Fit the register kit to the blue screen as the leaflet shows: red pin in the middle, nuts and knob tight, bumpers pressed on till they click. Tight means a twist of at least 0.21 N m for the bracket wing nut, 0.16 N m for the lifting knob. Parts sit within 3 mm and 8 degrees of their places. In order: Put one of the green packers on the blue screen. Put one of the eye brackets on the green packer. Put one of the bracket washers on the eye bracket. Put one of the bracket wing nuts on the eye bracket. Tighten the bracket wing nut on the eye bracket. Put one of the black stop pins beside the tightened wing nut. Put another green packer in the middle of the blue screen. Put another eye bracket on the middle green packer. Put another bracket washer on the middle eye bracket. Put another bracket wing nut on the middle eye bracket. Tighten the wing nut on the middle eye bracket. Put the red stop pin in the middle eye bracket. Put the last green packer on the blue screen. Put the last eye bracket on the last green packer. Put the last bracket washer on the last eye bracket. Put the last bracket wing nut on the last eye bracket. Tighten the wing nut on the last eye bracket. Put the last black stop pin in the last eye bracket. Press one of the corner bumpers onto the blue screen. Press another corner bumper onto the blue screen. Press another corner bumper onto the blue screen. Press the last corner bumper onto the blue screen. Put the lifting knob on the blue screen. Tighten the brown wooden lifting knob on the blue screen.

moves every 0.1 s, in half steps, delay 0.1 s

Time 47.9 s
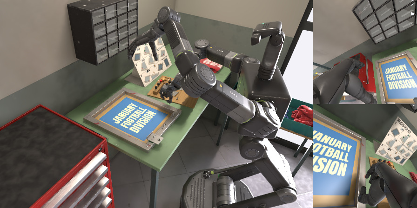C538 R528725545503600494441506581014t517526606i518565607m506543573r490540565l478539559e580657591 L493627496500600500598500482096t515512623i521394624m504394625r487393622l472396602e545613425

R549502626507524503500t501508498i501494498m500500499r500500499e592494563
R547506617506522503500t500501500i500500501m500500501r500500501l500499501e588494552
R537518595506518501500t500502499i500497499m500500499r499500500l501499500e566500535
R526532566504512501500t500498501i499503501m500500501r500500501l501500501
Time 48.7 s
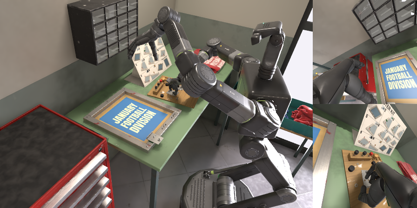C538 R539734577500600500458500591011t517529606i517565608m506543574r490540566l479539560e603659606 L493627496500600500598500482096t515512623i521394624m504394625r487393622l472396602e545613425

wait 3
R500498498
R499498496
hold
R501496496
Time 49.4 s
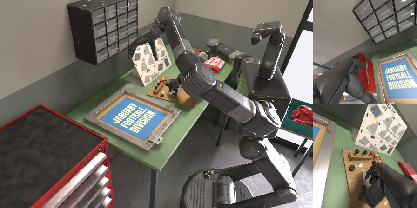C538 R539735577500600500458500591011t517528606i517565608m506543574r490540566l479539560e603660606 L493627496500600500598500482096t515512623i521394624m504394625r487393622l472396602e545613425

hold
hold
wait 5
R499520496
R497540495
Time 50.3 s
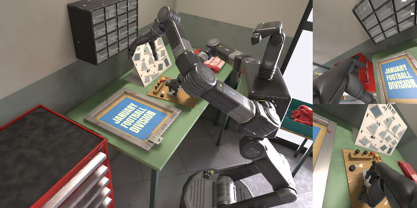C538 R539735576500600500458500591011t517528606i517565608m506543574r490540566l479539560e603660606 L493627496500600500598500482096t515512623i521394624m504394625r487393622l472396602e545613425

R497548495
R498538498
R501526496
R502518498e493500497
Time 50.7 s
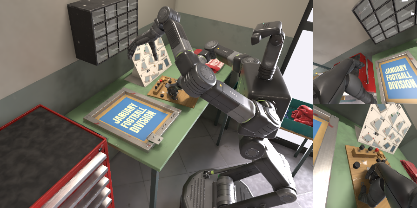C538 R538743576500600500458500591011t517528606i517565608m506543574r490540566l479539560e600664604 L493627496500600500598500482096t515512623i521394624m504394625r487393622l472396602e545613425

R502512498e494500497
R502508498
hold
Ri500501501
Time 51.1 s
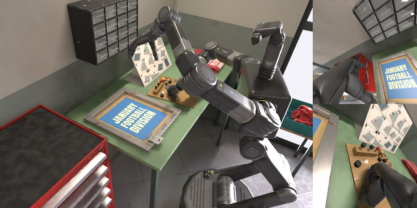C538 R538745576499600500458500591011t517529606i518565607m506543574r490540566l479539560e600664604 L493627496500600500598500482096t515512623i521394624m504394625r487393622l472396602e545612425

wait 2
R500500498t500505501i500496501
R500498498
Rt500504500
R503498496t500502500i500495501
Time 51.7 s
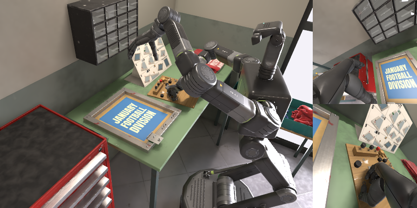C538 R538745576499600500458500591006t517532607i518563607m506543574r490540566l479539560e600664604 L493627496500600500598500482096t515512623i521394624m504394625r487393622l472396602e545613425

hold
Rt500502500i501495500
Rt500502500i501495500
Rt500503500i501495500
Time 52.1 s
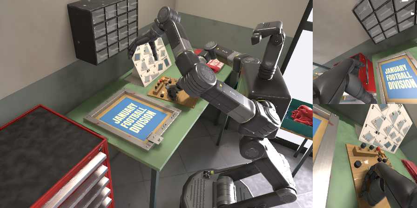C538 R538745576499600500458500591002t517534607i518558608m506543574r490540566l479539560e600664604 L493627496500600500598500482096t515512623i521394624m504394625r487393622l472396602e545613425

Ri500495500
Rt500500499i500499499l500500499
Rt501503497i501497497m500500497r500500497l500500497
R503486496
